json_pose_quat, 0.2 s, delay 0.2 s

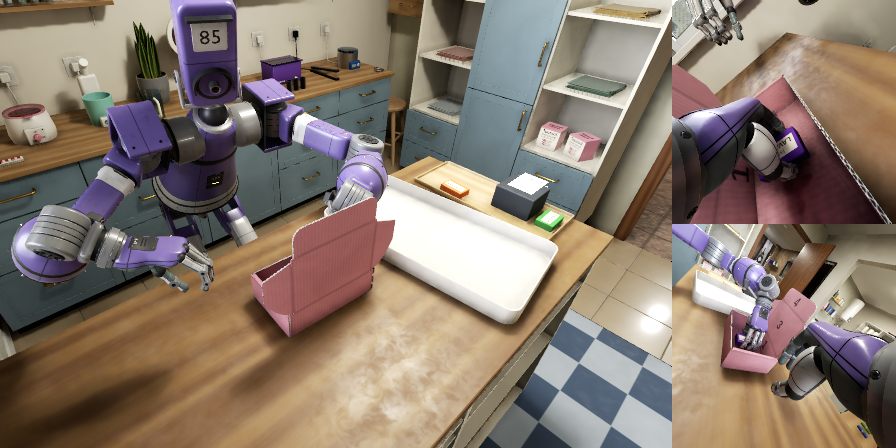R 538 -250 162, 18 33 -93, 43 82 38, 30, tips 15 25 124, 21 69 125, 4 69 126, -12 70 121. L 556 -3 28, 0 0 -100, -1 100 0, 47, tips 15 -16 124, 21 -78 125, 4 -78 125, -13 -78 122. Base. Camera 1100 -378 685, -62 51 -60, 62 79 3
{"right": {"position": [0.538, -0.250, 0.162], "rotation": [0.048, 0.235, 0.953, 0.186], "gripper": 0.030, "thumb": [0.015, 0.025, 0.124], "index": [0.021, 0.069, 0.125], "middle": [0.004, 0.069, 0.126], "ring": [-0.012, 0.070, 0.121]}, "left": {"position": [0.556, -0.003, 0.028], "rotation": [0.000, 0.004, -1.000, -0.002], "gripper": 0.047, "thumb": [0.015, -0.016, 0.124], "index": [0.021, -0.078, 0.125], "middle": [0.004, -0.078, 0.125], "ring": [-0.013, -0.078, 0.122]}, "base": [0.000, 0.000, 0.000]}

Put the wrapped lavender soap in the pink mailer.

{"right": {"position": [0.539, -0.250, 0.162], "middle": [0.004, 0.070, 0.126], "ring": [-0.012, 0.071, 0.121]}, "left": {"position": [0.557, -0.004, 0.017], "gripper": 0.046, "thumb": [0.015, -0.015, 0.124], "index": [0.021, -0.079, 0.125], "middle": [0.004, -0.079, 0.125], "ring": [-0.013, -0.079, 0.122]}}
